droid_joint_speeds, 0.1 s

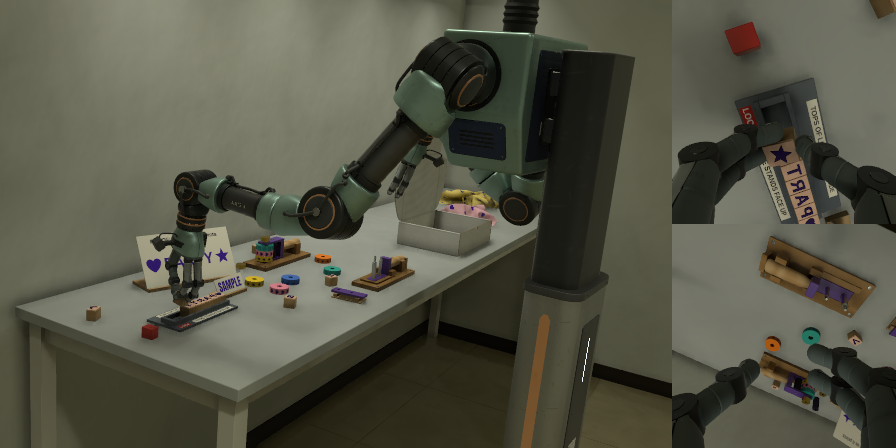R joints 5 21 132 17 -111 -107, 461 -300 1021, 41 -7 -91, -44 86 -27, 38, tips 0 -28 146, 12 27 147, -12 27 147. L joints 27 12 68 11 -86 163, 593 340 834, 15 2 -99, 96 -22 14, 15, tips 0 17 145, 12 -9 144, -12 -20 147. Torso joints 783. Base. Camera -508 1377 1346, 55 -80 -22, -81 -58 8

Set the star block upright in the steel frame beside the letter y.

[0.00, 0.01, 0.01, 0.01, 0.00, 0.01, 0.69, 0.000, 0.000, 0.000, 0.000, 0.000, 0.000, 0.000, 0.000, 0.000, 0.08, -0.02, -0.27, 0.00, 0.12, -0.06, 1.00, 0.000, 0.000, 0.000, 0.000, 0.000, 0.000, 0.000, 0.000, 0.000, 0.000, 0.000, 0.000, 0.00]
